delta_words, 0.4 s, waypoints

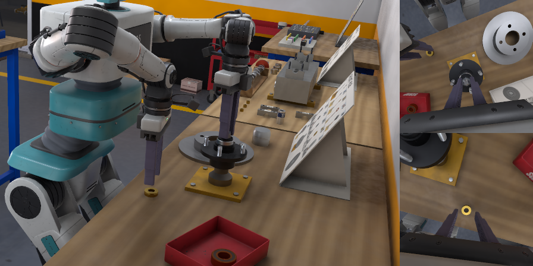R -60 571 1216, 0 100 0, -14 0 -99, 52. L 118 469 1303, 1 100 0, 47 0 88, 23. Base. Camera 625, 4 35 94, 99 -10 0

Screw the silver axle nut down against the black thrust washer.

R right 0 tipaway 0 L down 1 cw 23 open 14 B500500500
